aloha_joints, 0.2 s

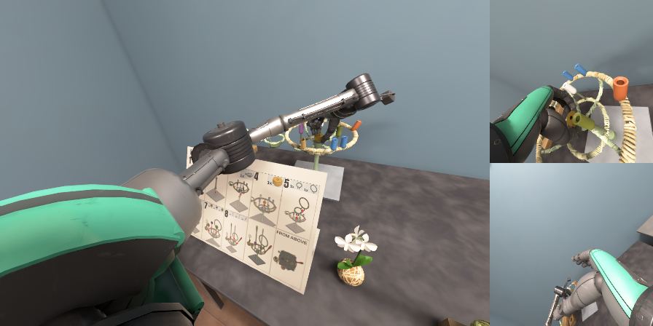R joints 35 63 19 121 -73 51 -99, 471 -223 535, 12 99 4, 99 -12 -5, 96, tips 15 -12 123, 21 106 124, 4 106 125, -13 107 122, -28 104 102. L joints 92 32 -71 66 28 -101 77, 687 332 205, -2 23 -97, -54 -82 -18, 35, tips 15 -22 124, 24 -72 125, 6 -72 125, -10 -41 63, -22 -40 56. Torso joints 180. Base. Head 48 28. Camera 153 68 520, 48 66 -57, 73 -67 -15
[1.604, 0.563, -1.240, 1.149, 0.483, -1.758, 1.342, 0.37, 0.015, -0.022, 0.124, 0.024, -0.072, 0.125, 0.006, -0.072, 0.125, -0.010, -0.041, 0.063, -0.022, -0.040, 0.056, 0.619, 1.103, 0.325, 2.105, -1.268, 0.893, -1.730, 1.00, 0.015, -0.012, 0.123, 0.021, 0.106, 0.124, 0.004, 0.106, 0.125, -0.013, 0.107, 0.122, -0.028, 0.104, 0.102, 0.180, 0.000, 0.000, 0.000, 0.843, 0.481]

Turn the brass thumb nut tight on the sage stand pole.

[1.627, 0.449, -1.243, 0.973, 0.445, -1.848, 1.424, 0.37, 0.015, -0.022, 0.124, 0.024, -0.072, 0.125, 0.006, -0.072, 0.125, -0.010, -0.041, 0.064, -0.022, -0.040, 0.058, 0.619, 1.105, 0.325, 2.108, -1.268, 0.892, -1.727, 1.00, 0.015, -0.012, 0.123, 0.021, 0.106, 0.124, 0.004, 0.106, 0.125, -0.013, 0.107, 0.122, -0.028, 0.104, 0.102, 0.180, 0.000, 0.000, 0.000, 0.842, 0.480]
